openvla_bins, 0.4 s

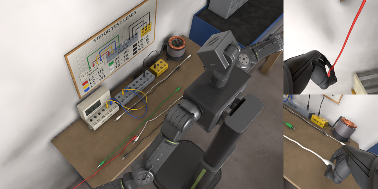R 444 -152 1871, -16 67 73, -75 -57 35, 1, tips 15 29 89, 16 47 91, 6 38 53, -9 36 47, -18 35 43. L -451 525 1319, -76 65 9, 63 76 -18, 2, tips 15 -28 90, 15 -48 91, 5 -38 52, -8 -36 47, -18 -35 42. Base. Camera 2383, 1 -53 -85

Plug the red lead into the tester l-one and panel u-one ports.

153 108 143 128 129 129 0 128 128 128 128 128 128 128 128 128 128 128 128 128 128 128 128 128 128 128 128 128 0 128 128 128 128 128 128 128 128 128 128 128 128 128 128 128 128 128 128
